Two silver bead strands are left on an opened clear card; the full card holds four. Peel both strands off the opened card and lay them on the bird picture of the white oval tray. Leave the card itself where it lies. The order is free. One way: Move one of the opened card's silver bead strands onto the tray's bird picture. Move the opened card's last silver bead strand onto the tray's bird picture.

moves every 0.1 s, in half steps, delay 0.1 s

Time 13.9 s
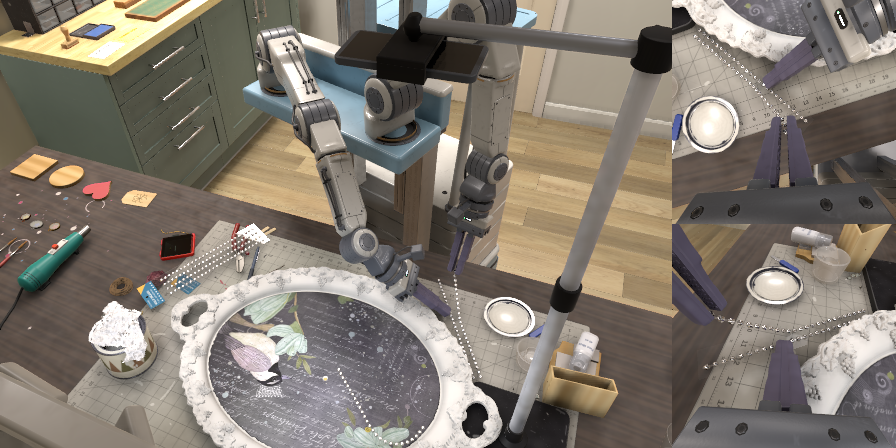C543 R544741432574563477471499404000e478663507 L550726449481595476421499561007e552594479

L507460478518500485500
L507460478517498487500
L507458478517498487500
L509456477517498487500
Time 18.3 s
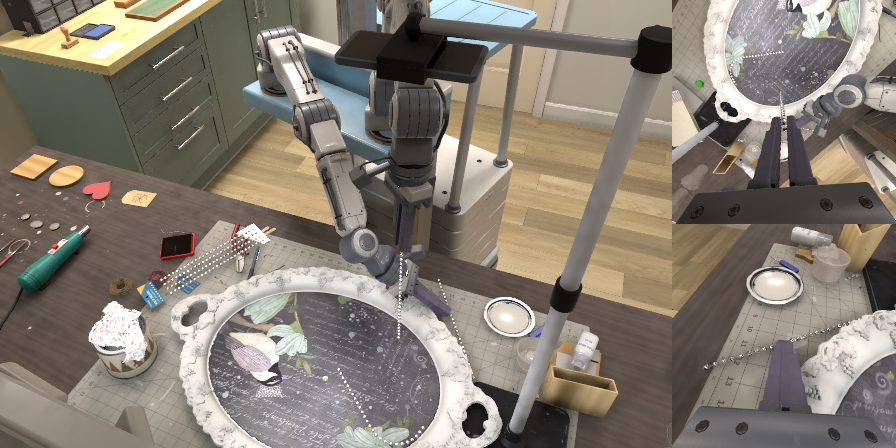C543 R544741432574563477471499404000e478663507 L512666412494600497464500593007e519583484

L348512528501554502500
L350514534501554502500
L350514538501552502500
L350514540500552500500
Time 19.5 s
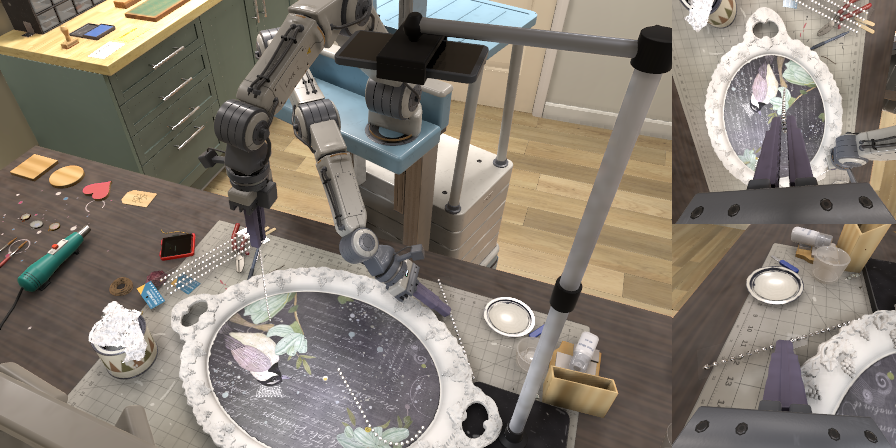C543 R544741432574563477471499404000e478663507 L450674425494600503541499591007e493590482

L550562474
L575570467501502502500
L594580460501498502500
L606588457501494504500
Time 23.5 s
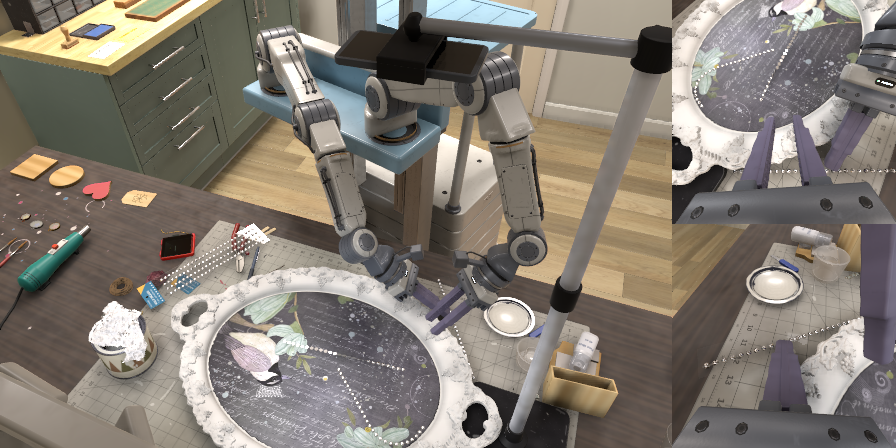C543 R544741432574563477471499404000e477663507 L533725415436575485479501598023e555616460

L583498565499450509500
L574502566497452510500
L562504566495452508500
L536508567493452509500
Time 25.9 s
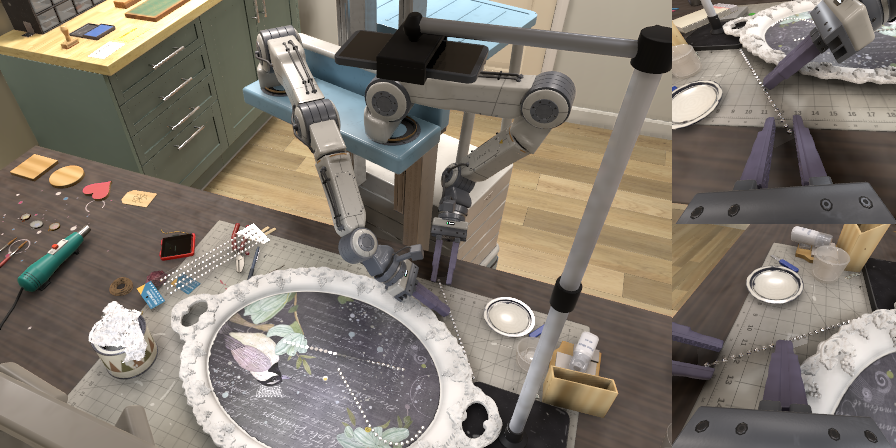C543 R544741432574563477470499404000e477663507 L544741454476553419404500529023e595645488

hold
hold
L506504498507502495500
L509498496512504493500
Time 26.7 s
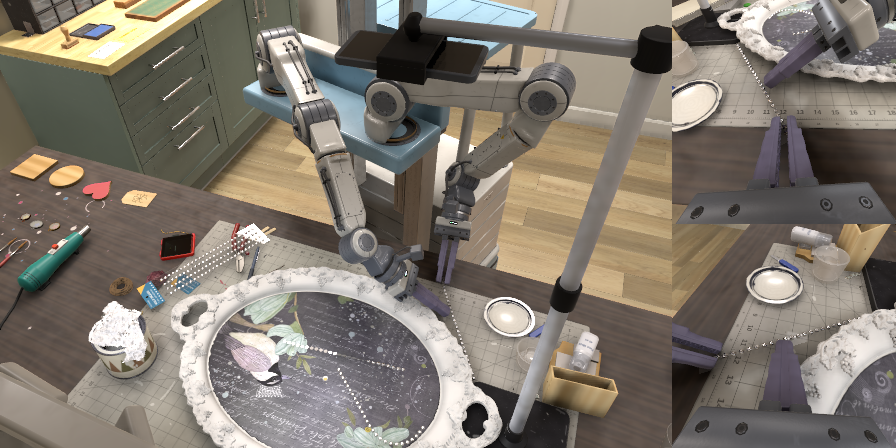C543 R544741432574563477471499404000e477663507 L545740453474560424405500532008e591636485

L516484492529516487500
L516484492533518485500
L519482493535518485500
L521482492537520484500
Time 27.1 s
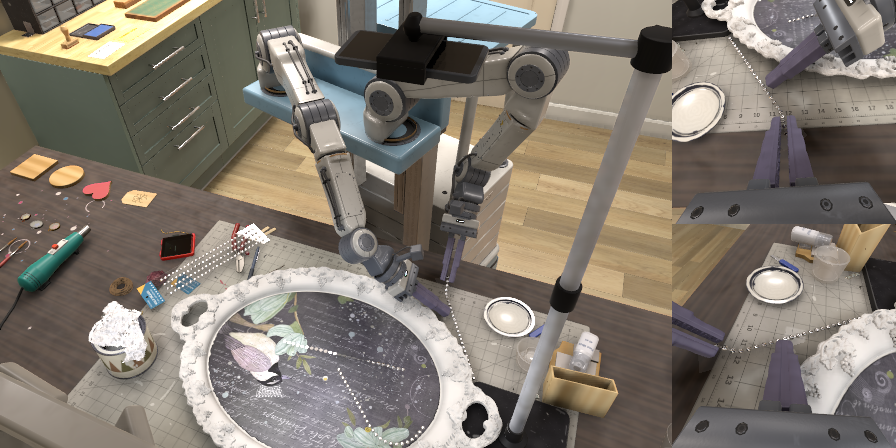C543 R544741432574563477471499404000e477663507 L547737452473572437408501540007e582621480

L522480491536520482500
L524478491537520479500
L524476491536518478500
L526474490536518478500
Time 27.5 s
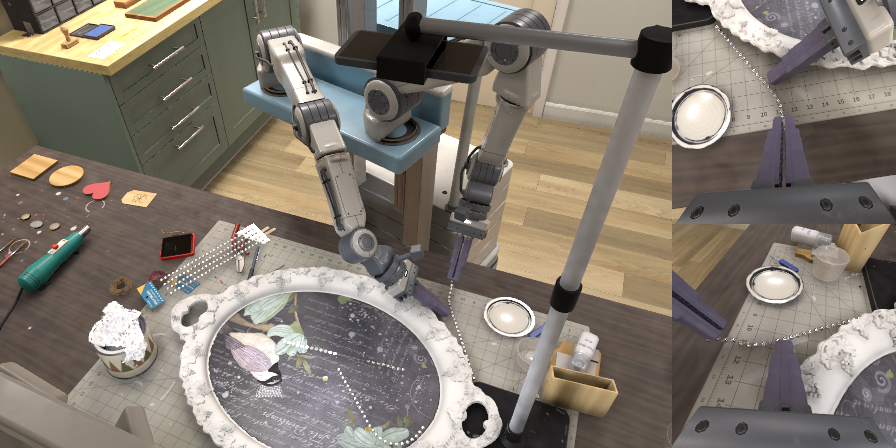C543 R544741432574563477470499404000e477663507 L550734451474585455413500550000e569606478

L522478491529514480500
L519486493518510487500
hold
hold
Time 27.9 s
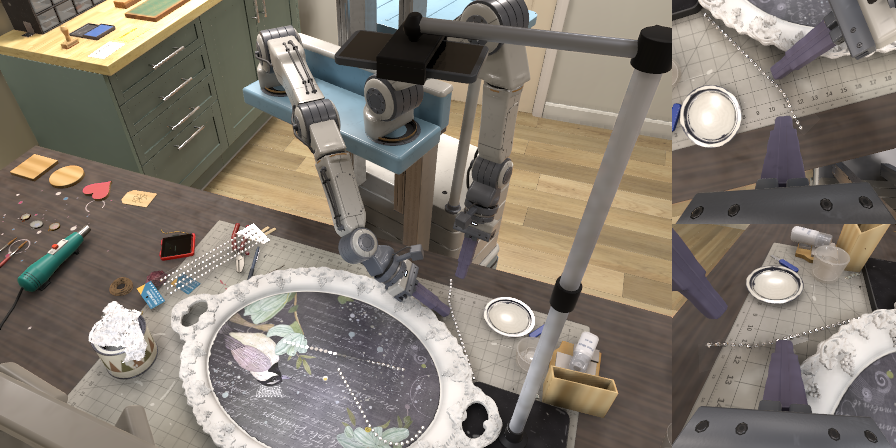C543 R544741432574563477471499404000e477663507 L554731450480594472418500557000e558598477

hold
hold
hold
R500500500500500500500
hold
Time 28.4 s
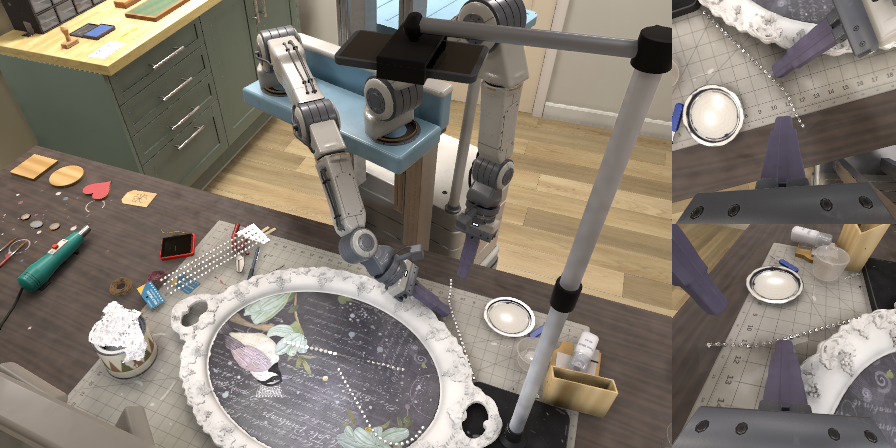C543 R544741432574563477470499404000e477663507 L554730450481595473418500558000e557598477

hold
hold
hold
R501506502501500502500 L494504502490494506514
R499510503 L490510506476486511500
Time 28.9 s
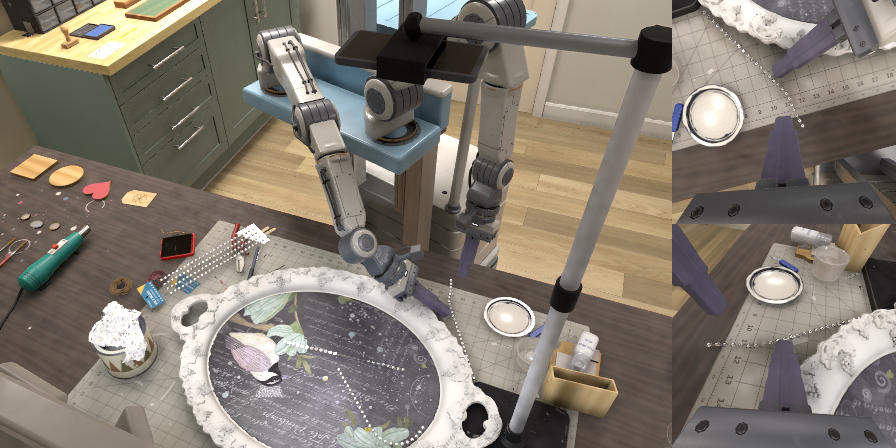C543 R544741432574563477470499404000e477663507 L554730449481594473418500558000e557598477

R498514505501500504500 L488514509465480515500
R498518505 L490516508461476517500
R498520505 L492516507459474516500
R498520507503498503500 L492516507459474516500
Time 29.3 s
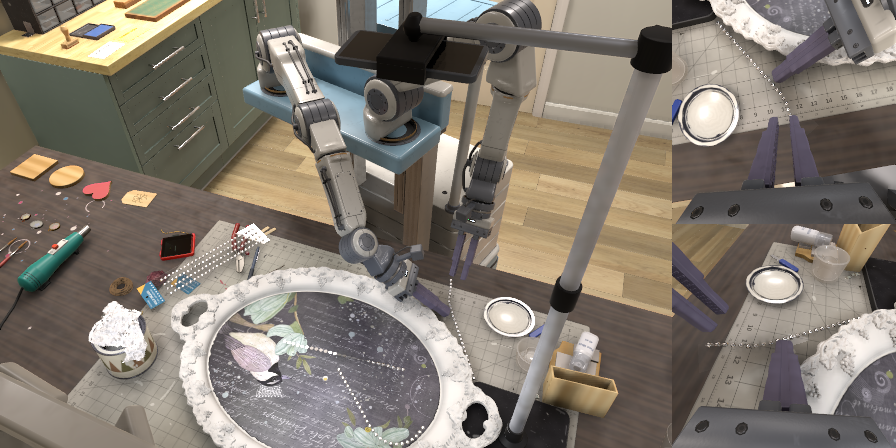C543 R544741432574563477470499404000e478663507 L552732451477587456413502549014e565603479

L490516508459474516500
L490516508458474518500
L490520508458474518500
L490522508460474518500
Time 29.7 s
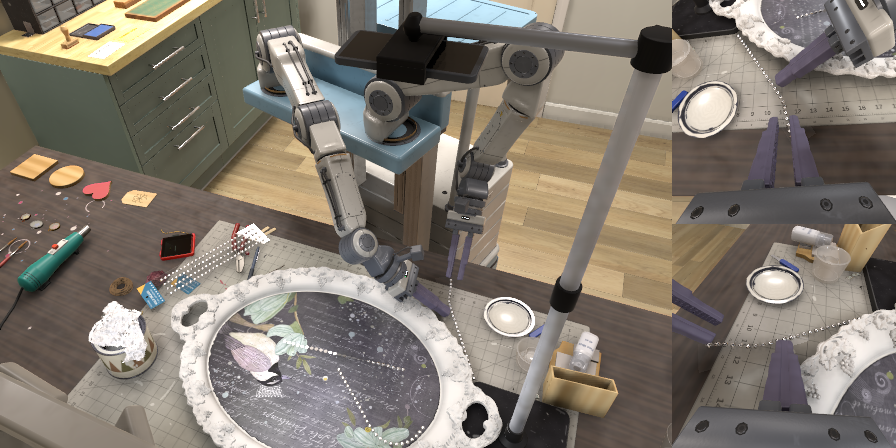C543 R544741432574563477471499404000e477664507 L550735452477572435407503536014e580616481

L493526505465480515500
L495528504475484512500
L498528501484490508500
L498524501491494504500
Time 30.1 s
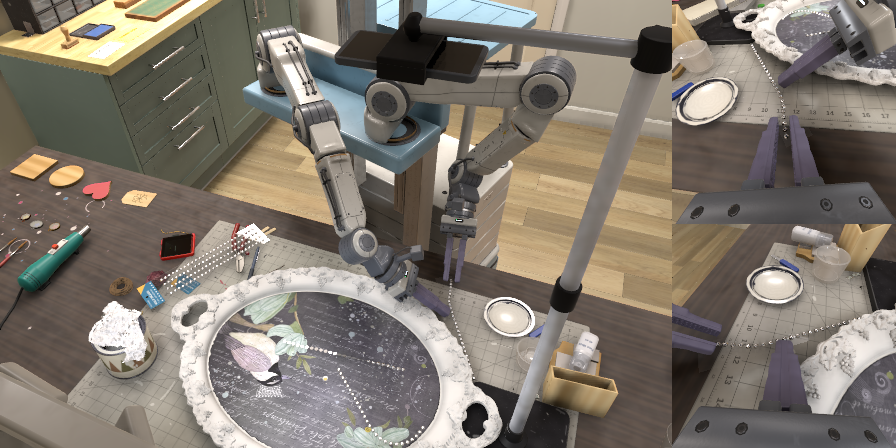C543 R544741432574563477471499404000e477664507 L549739453480557421403501525014e592636488

L500516500494496502500
hold
L500510500
hold
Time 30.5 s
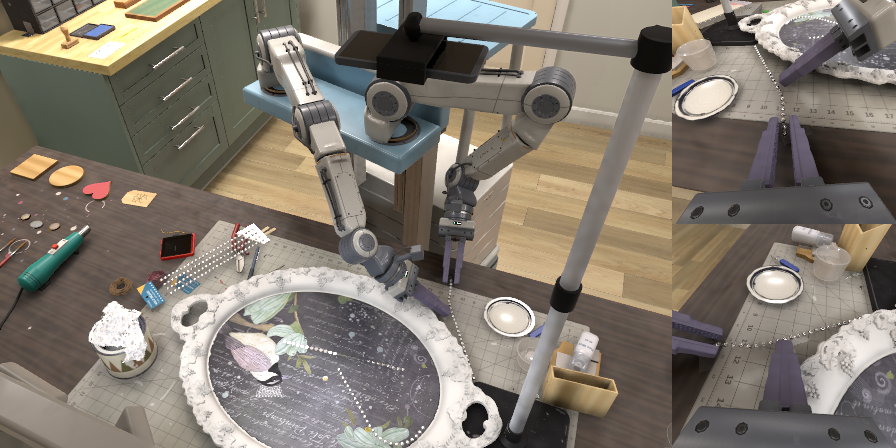C543 R544741432574563477471499404000e477664507 L549741453481554418403500523014e595643490

hold
L500510500504502499486
hold
hold
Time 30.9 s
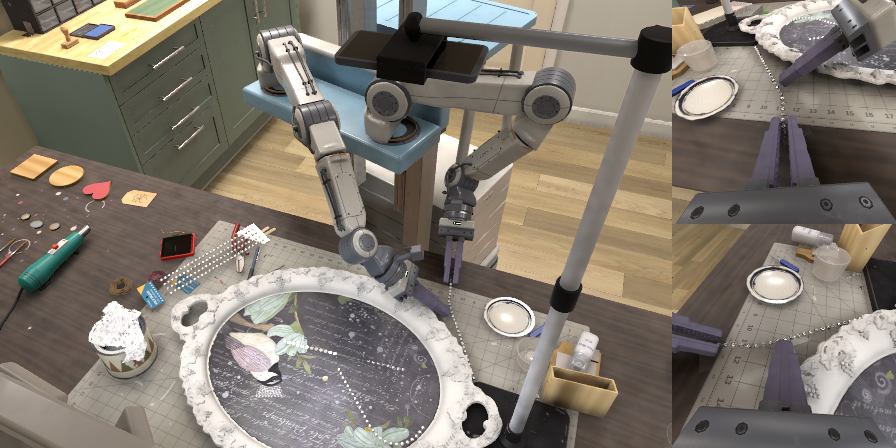C543 R544741432574563477471499404000e477664507 L549741453481553417403500523007e595644490

L500510500504500500500
hold
hold
hold
L501500497512504498500
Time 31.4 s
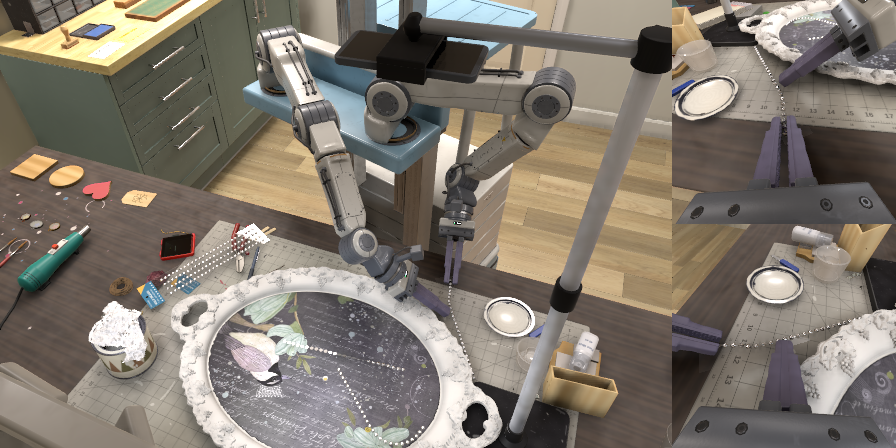C543 R544741432574563477471499404000e477664507 L549741453481553417403500523007e595643491

L501492497518508495500
L502486495525512493500
L502480493529516491500
L502480493532518488500
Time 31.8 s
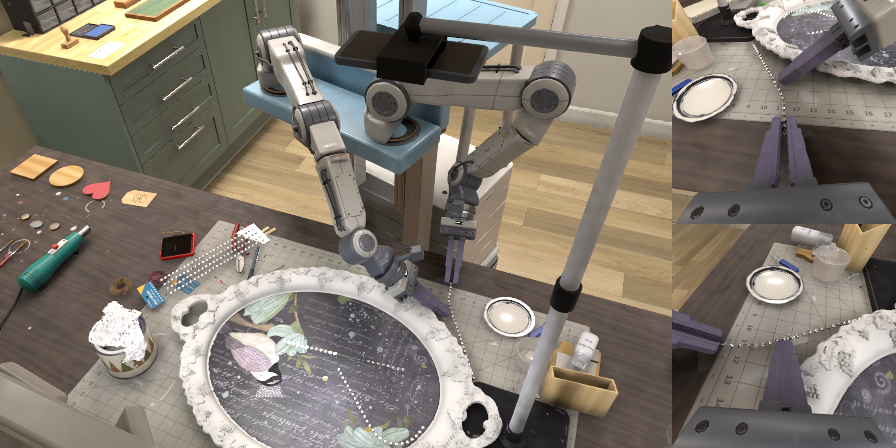C543 R544741432574563477471499404000e477664507 L549740453479559422403500526007e593637487

L502480493534522487500
L502478493537524486500
L503478492539526483500
L505476492540526482500
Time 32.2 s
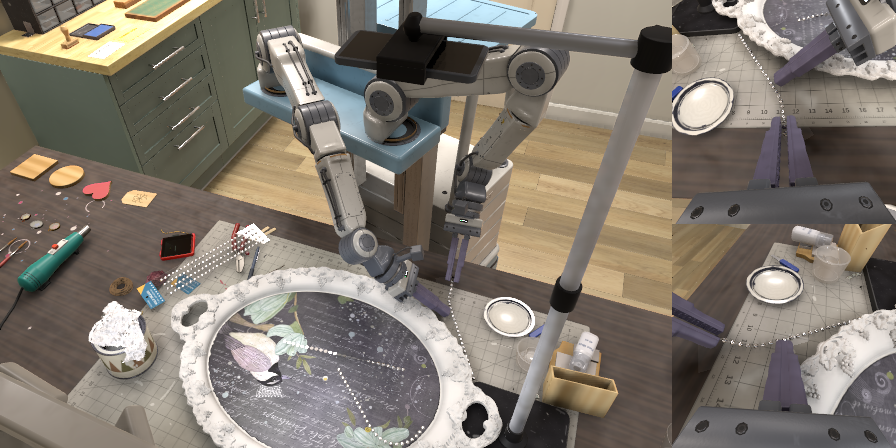C543 R544741432574563477471499404000e477664507 L550737452476573436407501536007e582620481

L510474492540526481500
L514472491539524479500
L517472489538522477500
L517472489535520478500
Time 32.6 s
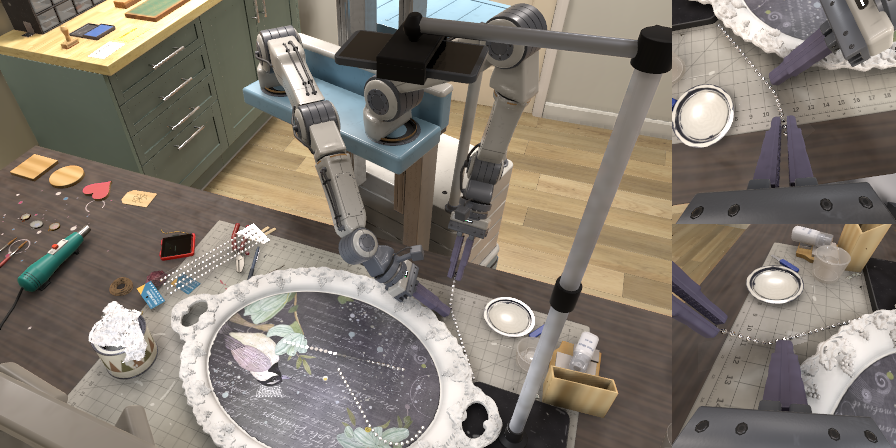C543 R544741432574563477471499404000e477664507 L550733451475587457413500549007e566604478

L517472489533518479500
L517470487527514481500
L512474487520508484500
hold
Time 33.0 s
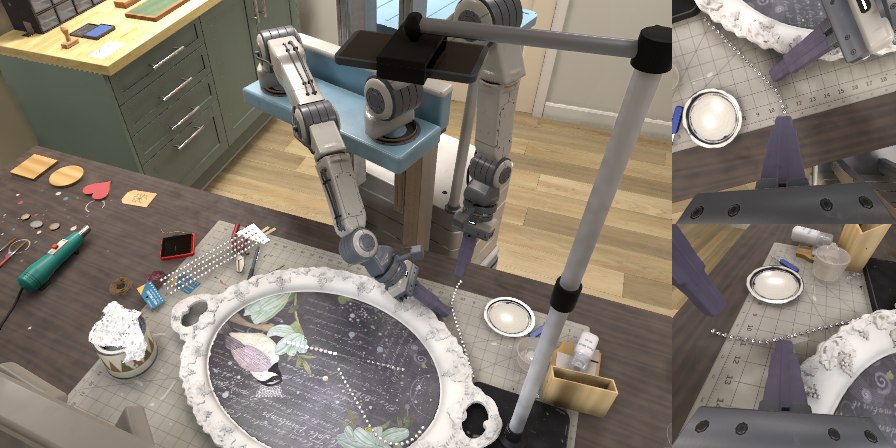C543 R544741432574563477471499404000e477664507 L553728449482595476419499558000e555596478

L503492497505502496500
hold
hold
hold
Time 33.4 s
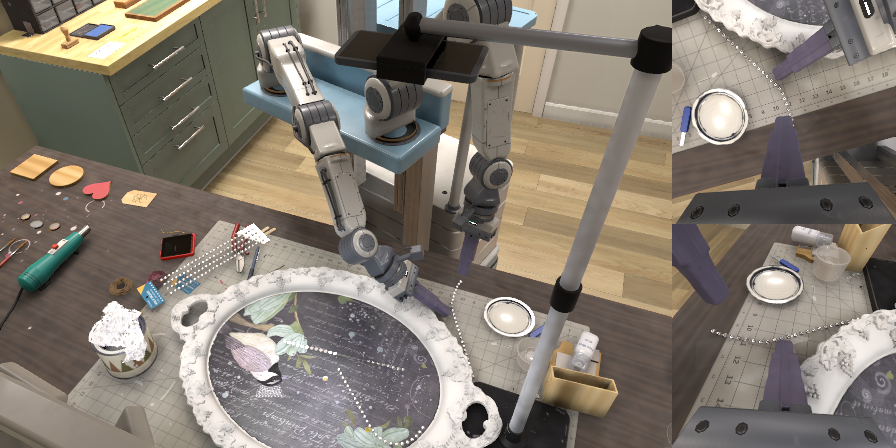C543 R544741432574563477471499404000e477664507 L554726448486597480420500560000e551594478

hold
R500500500500500500500
hold
hold
hold
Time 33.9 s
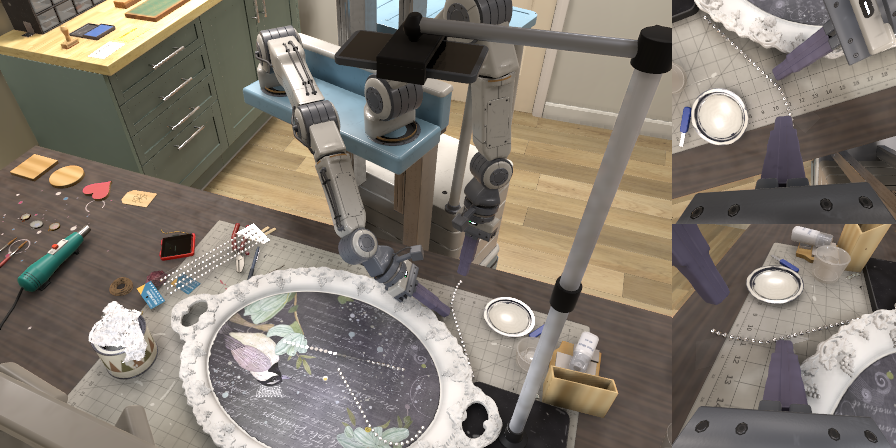C543 R544741432574563477471499404000e477664507 L554726448485597480420500560000e551594478

hold
R501496504 L500506504493508509515
R503490507500496500500 L501512508486518518500
R506488517501492502500 L502518510478524528500
R510488526501488502500 L502520512475528531500
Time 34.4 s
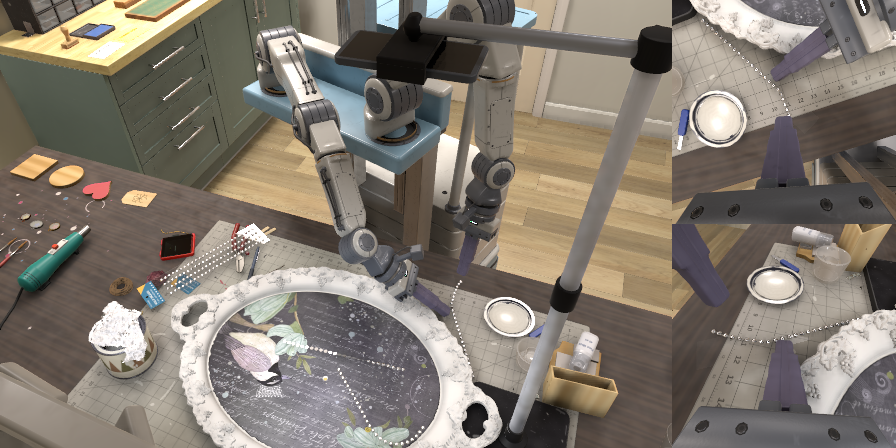C543 R544740433574563478471499404000e477663507 L553727449481596479422499563000e554595478

R510494532501488502500 L501522513474530533500
R511502534501488502500 L501522515474530533500
R508508527501490502500 L501524515475530535500
R506510517 L502524516475530535500
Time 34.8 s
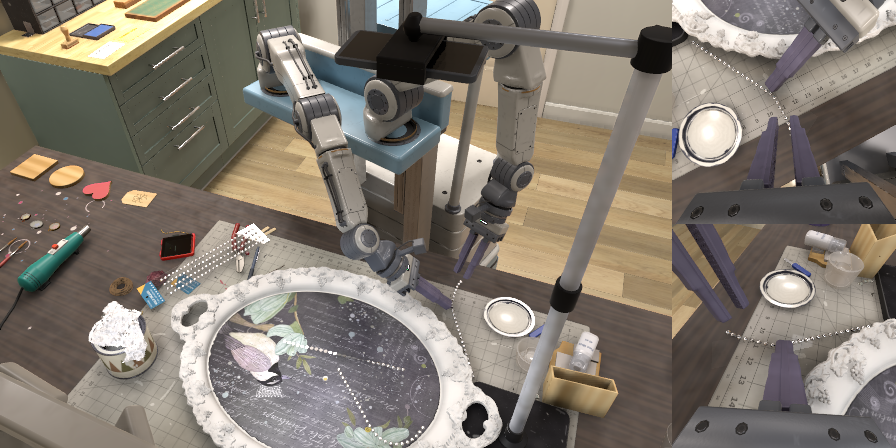C543 R546739437575564482477499403000e478659507 L554730450461588471433495574015e567603480

R504514509 L502524516475530535500
R502516506 L502524516474530533500
R501516502 L501526515474530533500
R499520503 L503528514474530533500
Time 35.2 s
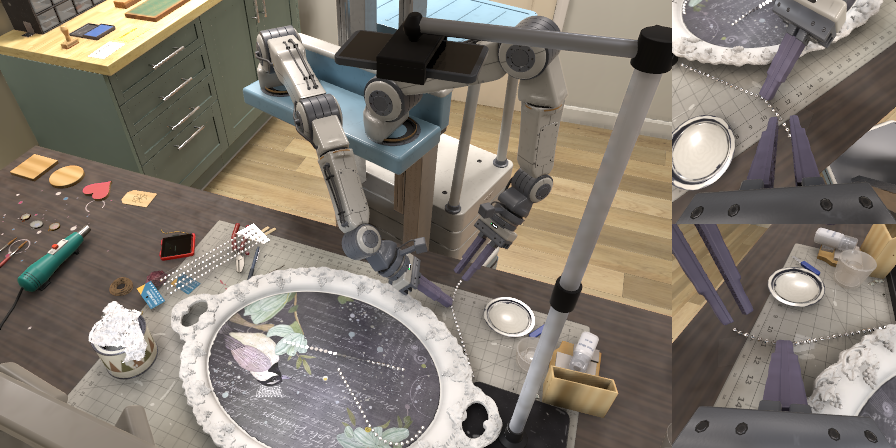C543 R547741439575564484480499402000e479660507 L554734453441574468447495585015e579615482

R497520503503498501500 L502532510479526529500
L501534508483522524500
L500532504489514515500
L501526502493508509500
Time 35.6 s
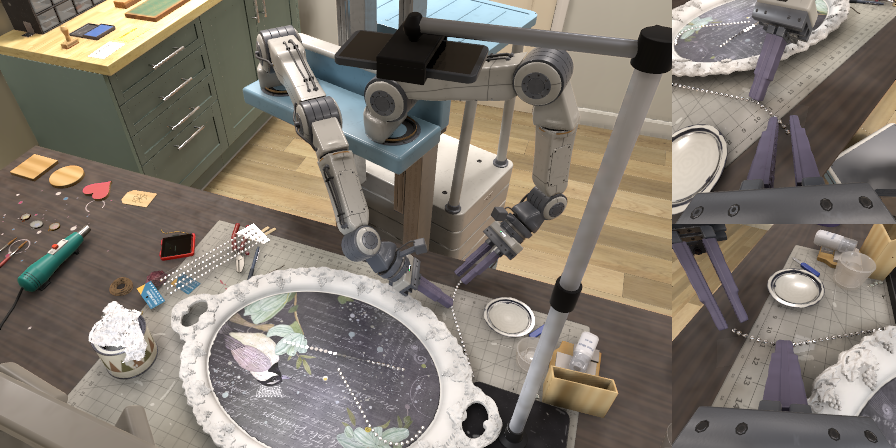C543 R547741439576563485481499402000e478662507 L554738454425559469461498592015e587629483

L500516500
hold
hold
L500506500500500500500
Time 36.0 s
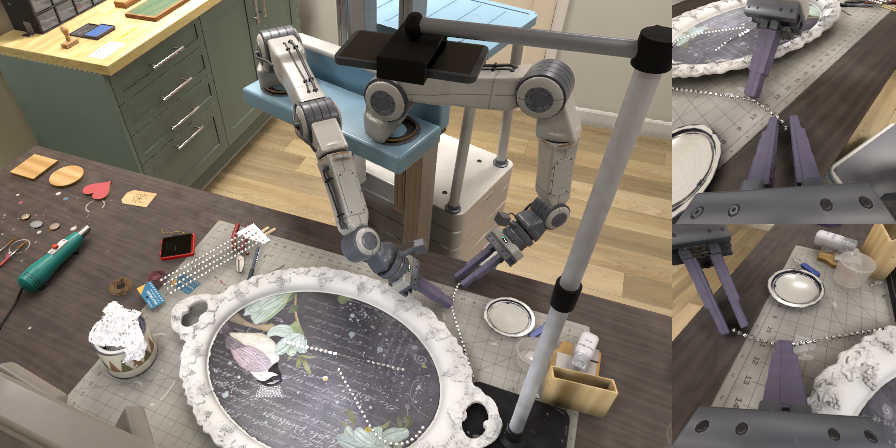C543 R547741439576563485481500402000e478662507 L554741455422555470464500593015e589635483

hold
hold
L501502497
L503498497
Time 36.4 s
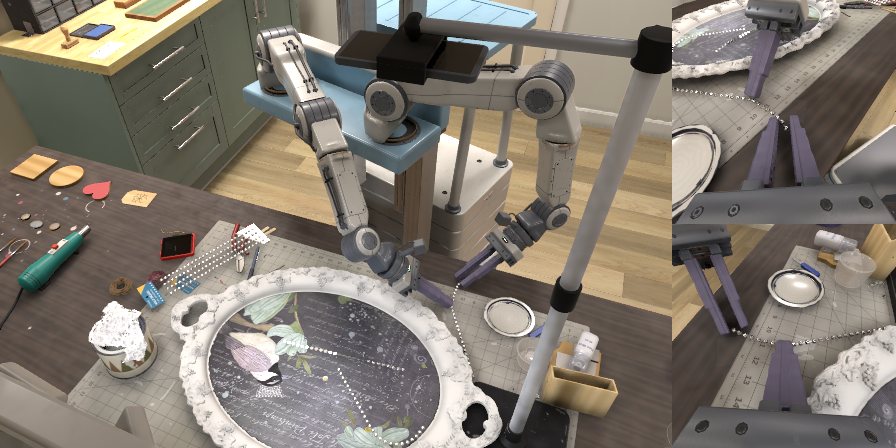C543 R547741438576563485481500402000e478662507 L554741455421554470464500593015e590636483

L507498491
L511498485501500497497
L504498488
L495500493
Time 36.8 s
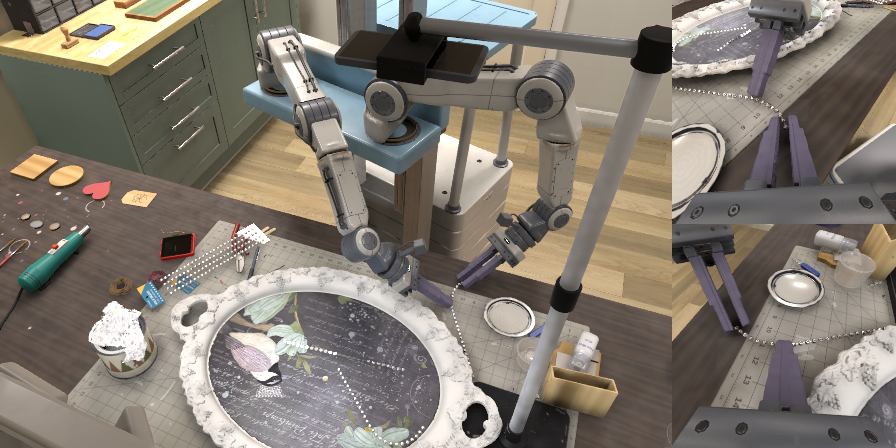C543 R547741438576563485481500402000e478662507 L555741453422554470465500593012e589635482

L493504498
L494510500
hold
L498508501500500500488
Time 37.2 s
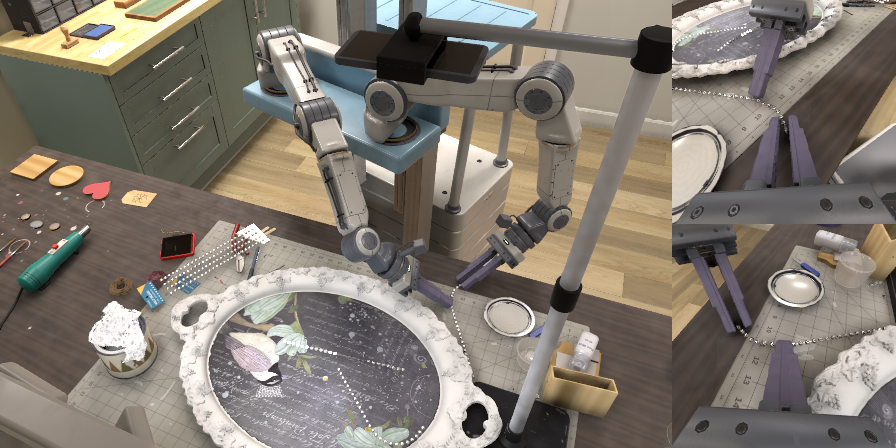C543 R547741439576563485481500402000e478662507 L555741453422555470465500594012e589635482

hold
hold
hold
hold
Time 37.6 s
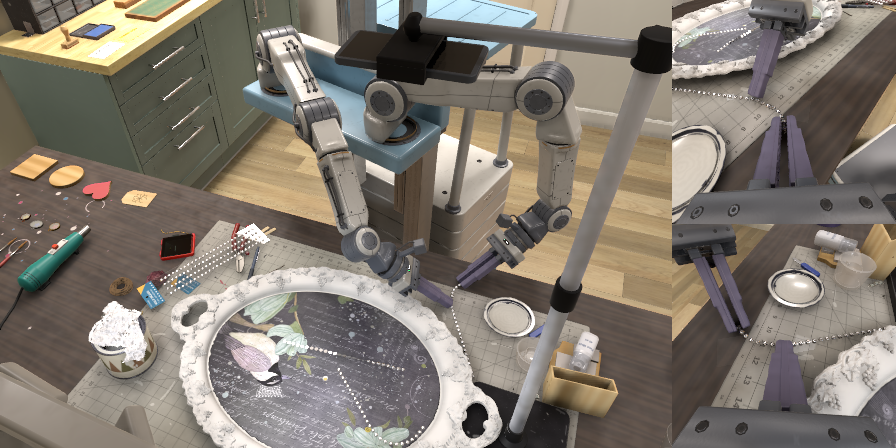C543 R547741439576563485481500402000e478662507 L555741453421554470465500594007e589636482

hold
L499502498503498490500
L499494496506494483500
L500488496510492475500
L500482494513488472500
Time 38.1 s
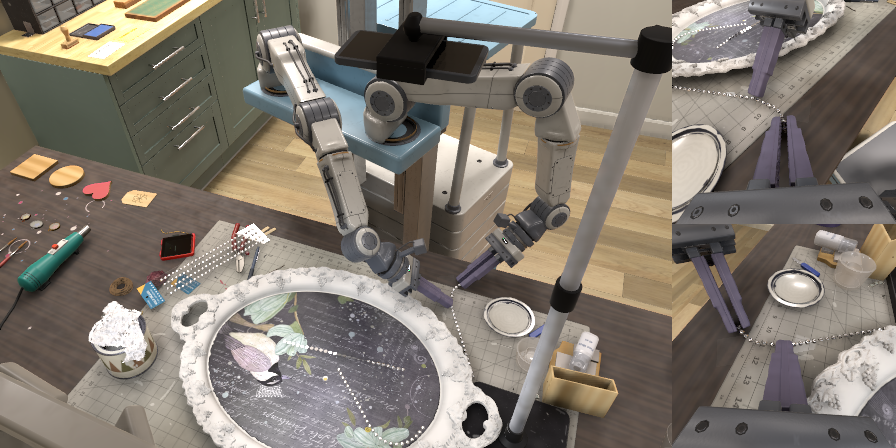C543 R547741438576563485481500402000e478662507 L555741453425558470463500593007e588634482

L500480494516486468500
L500482494517484466500
L500482494519482465500
L500482494520480462500
